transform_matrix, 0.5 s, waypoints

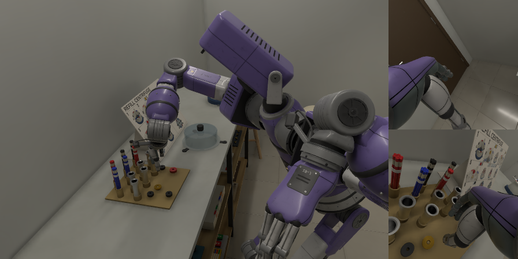R 442 -270 109, 0 0 -100, -2 -100 0, 38, tips 15 20 125, 24 73 125, 6 73 125, -10 40 66. L 330 400 341, 0 0 -100, -92 -39 0, 96, tips 15 12 123, 21 -106 124, 4 -106 125, -13 -107 122. Base. Camera 554 695 731, -25 -86 -45, -95 31 -7
right matrix: 1.000 -0.017 0.000 0.442 -0.017 -1.000 -0.002 -0.270 0.000 0.002 -1.000 0.109; gripper: 0.038; thumb: 0.015 0.020 0.125; index: 0.024 0.073 0.125; middle: 0.006 0.073 0.125; ring: -0.010 0.040 0.066
left matrix: 0.390 -0.921 0.000 0.330 -0.921 -0.390 0.001 0.400 -0.001 0.000 -1.000 0.341; gripper: 0.096; thumb: 0.015 0.012 0.123; index: 0.021 -0.106 0.124; middle: 0.004 -0.106 0.125; ring: -0.013 -0.107 0.122
base: 0.000 0.000 0.000

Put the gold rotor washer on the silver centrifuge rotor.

right matrix: 1.000 -0.028 -0.002 0.454 -0.028 -1.000 -0.004 -0.246 -0.002 0.004 -1.000 0.060
left matrix: 0.389 -0.921 -0.001 0.330 -0.921 -0.389 -0.001 0.400 0.001 0.001 -1.000 0.340
